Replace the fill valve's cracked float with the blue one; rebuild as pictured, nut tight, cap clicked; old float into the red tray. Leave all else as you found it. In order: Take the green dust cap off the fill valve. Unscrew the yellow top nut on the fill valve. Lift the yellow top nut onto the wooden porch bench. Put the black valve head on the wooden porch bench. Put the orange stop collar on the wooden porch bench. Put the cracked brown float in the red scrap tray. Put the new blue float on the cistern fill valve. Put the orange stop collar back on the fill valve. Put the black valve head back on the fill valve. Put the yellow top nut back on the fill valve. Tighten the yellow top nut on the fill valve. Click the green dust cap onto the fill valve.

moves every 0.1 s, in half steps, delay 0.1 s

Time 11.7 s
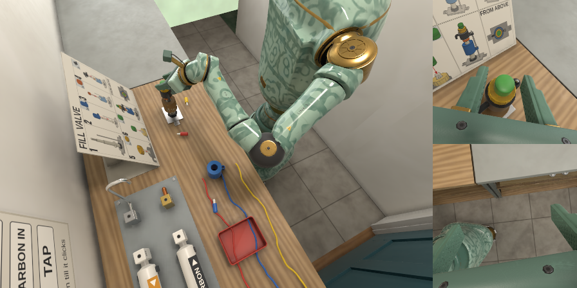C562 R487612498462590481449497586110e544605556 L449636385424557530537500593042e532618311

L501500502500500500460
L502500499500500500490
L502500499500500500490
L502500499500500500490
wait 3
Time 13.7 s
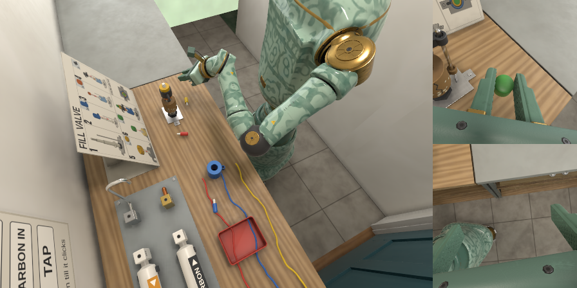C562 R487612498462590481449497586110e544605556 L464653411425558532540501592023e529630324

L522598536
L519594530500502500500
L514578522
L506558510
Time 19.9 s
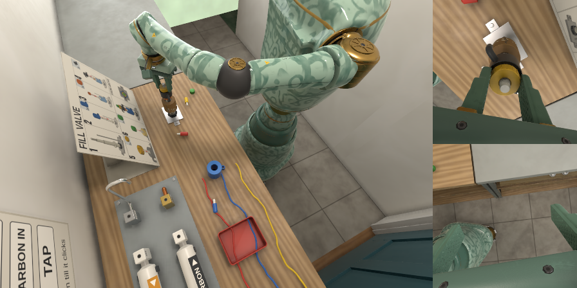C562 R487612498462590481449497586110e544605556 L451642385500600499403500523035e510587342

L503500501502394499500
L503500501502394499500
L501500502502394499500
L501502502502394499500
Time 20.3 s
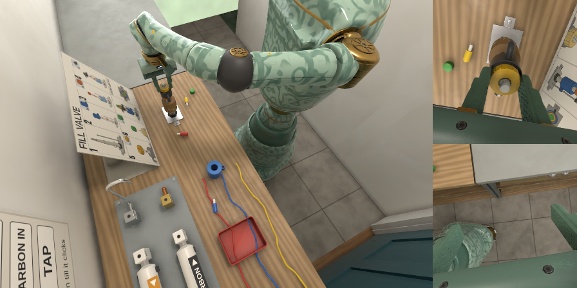C562 R487612498462590481449497586110e544605556 L451642384500600499415499448035e510582342

L501502502502394499500e503476508
L503502501502394499500
L503502501503394498500
L503502501503394498500
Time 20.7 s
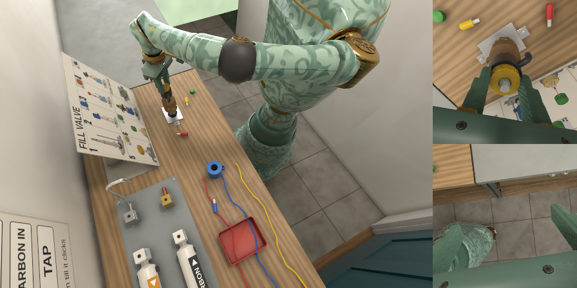C562 R487612498462590481449497586110e544605556 L451642384500600499476499403035e511576344

L503502501502394499500
L501502502502394499500e503496501
L501502502503394501500
L503502501503394501500e501500494
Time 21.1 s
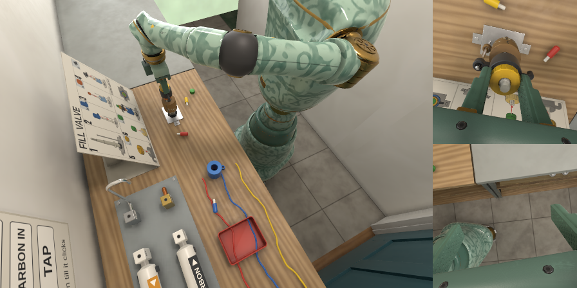C562 R487612498462590481449497586110e544605556 L451642384500600499551499414035e511573346

L503502501503394501500e500500496
L503502501502394499500e499504498
L503502501502400499500
L503502501500438500500
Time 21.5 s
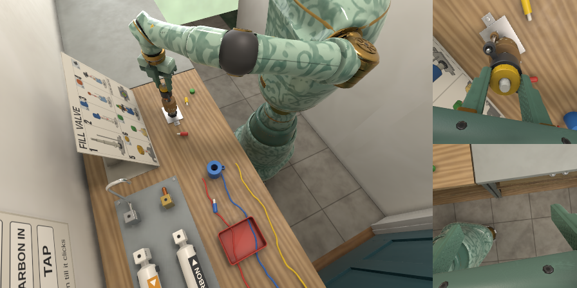C562 R487612498462590481449497586110e544605556 L451642385500600500597500475035e511573346

L503502501500478500500
hold
L503502501500500500500
hold
L503502501500502500510
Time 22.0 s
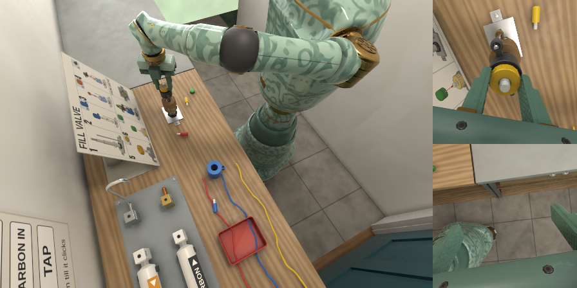C562 R487612498462590481449497586110e544605556 L451642385500600500600500494035e511571347

hold
L500500500
hold
L500498500500508500500
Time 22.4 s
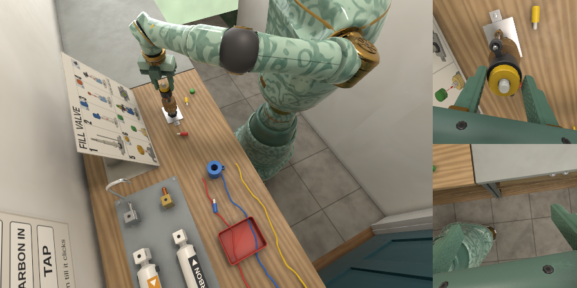C562 R487612498462590481449497586110e544605556 L451642385500600500600500493045e511572347

L500500500501544502500
L502500499501582502500
L502498499500602500500
L500498500500608500500
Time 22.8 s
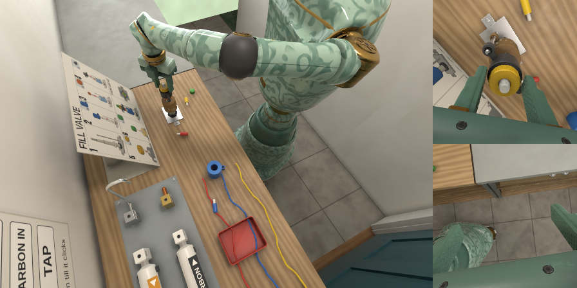C562 R487612498462590481449497586110e544605556 L451642385500600500589500455045e511574345

L500500500500608500500
L500500500498606501500
L502500499499606503500
L502500499501608502500
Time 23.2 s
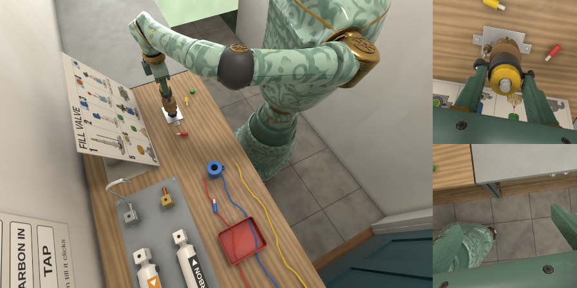C562 R487612498462590481449497586110e544605556 L451642385500600500531500405045e510580343

L500498500500608500500e499518498
L500498500498606501500
L500500500498606501500
L502500499498606501500
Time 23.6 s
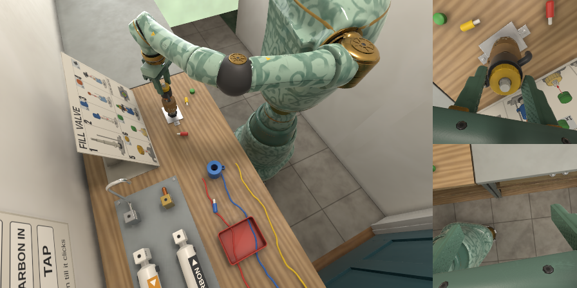C562 R487612498462590481449497586110e544605556 L451642385500600500454500411045e510584342

L502500499500606500500
L500498500500608500500
L500500500498608501500
L500500500499606503500
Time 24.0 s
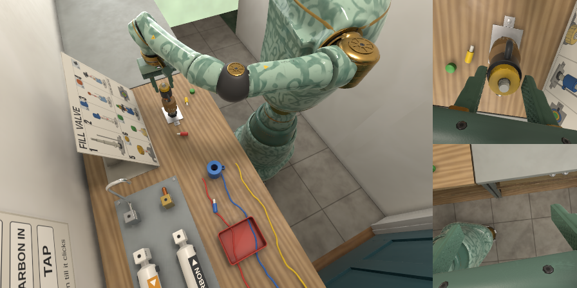C562 R487612498462590481449497586110e544605556 L451642385501600500405501470045e510590342

L500498500499606503500
L502500499498606501500
L502500499498606501500
L500500500500608500500
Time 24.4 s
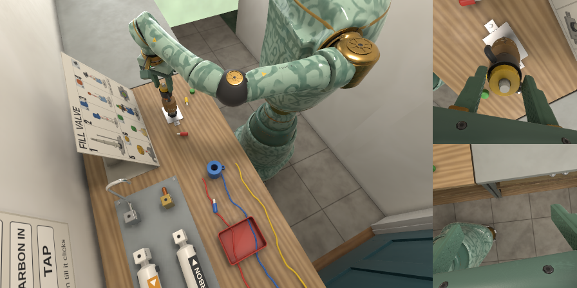C562 R487612498462590481449497586110e544605556 L451642384500600500411500546045e510595342

L500500500500608500500
L500498500498606501500
L501498502499606503500
L500498500499606503500
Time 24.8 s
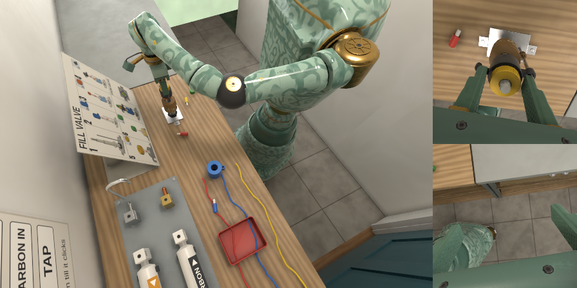C562 R487612498462590481449497586110e544605556 L451642385500600500470500595045e510600344

L502500499498606501500
L502500499498606501500
L500500500500608500500
L500500500500608500500
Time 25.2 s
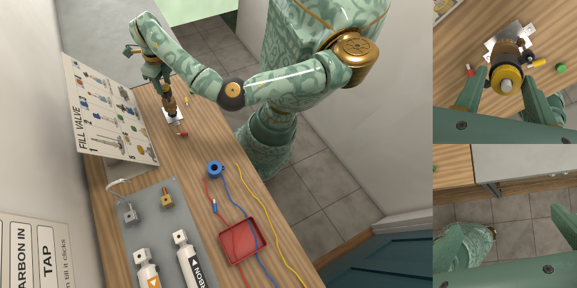C562 R487612498462590481449497586110e544605556 L451642384500600500546500589045e510604345

L500500500498606501500
L500500500498600501500
L500498500498564501500
hold
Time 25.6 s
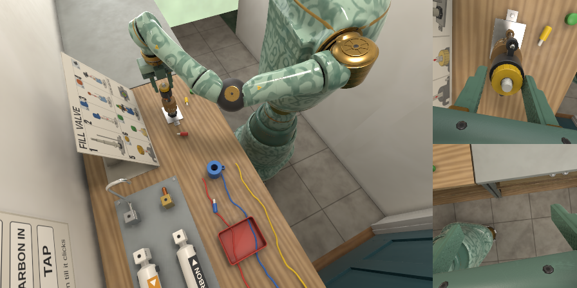C562 R487612498462590481449497586110e544605556 L451642385500600500594500535045e510608348

L502500499500502500500
hold
L502500499500500500460
L500498500500500500460
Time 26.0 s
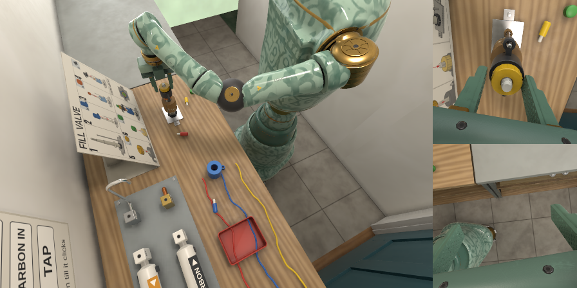C562 R487612498462590481449497586110e544605556 L451642385500600500595500531045e510608348

L500498500500500500461
hold
L498498497500492500500
L498498497500454500500
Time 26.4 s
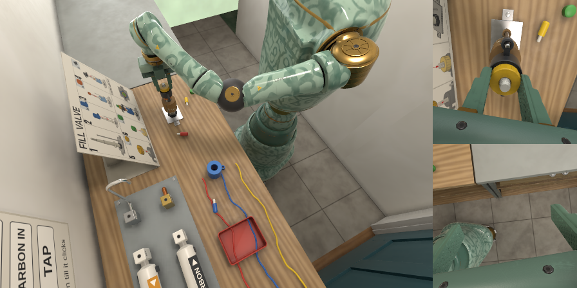C562 R488612498462590481449497586110e544605556 L451642385500600500595500531034e510608348

L499498498500414500500
L499498498500392500500
L499498498502388499500
L499498498502388499500
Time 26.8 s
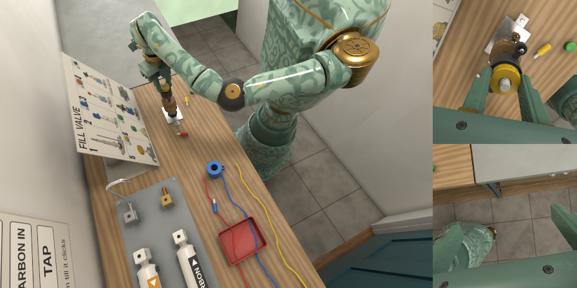C562 R488612498462590481449496586110e544605556 L451642385500600499560501580034e510605346

L499498498502388499500
L499498498502388499500
L499498498502388499500
L499498498502386499500
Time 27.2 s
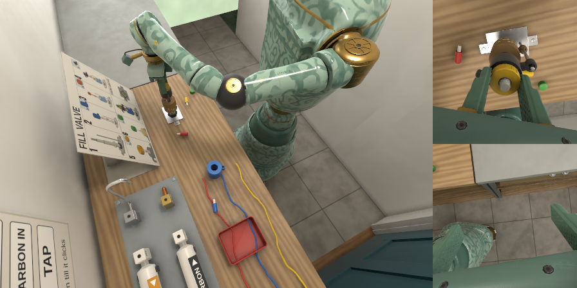C562 R488612498462590481449497586110e544605556 L451642385500600499484501599034e510601344

L499498498502386499500
L499498498503388501500
L499498498503388501500
L499500498503388501500
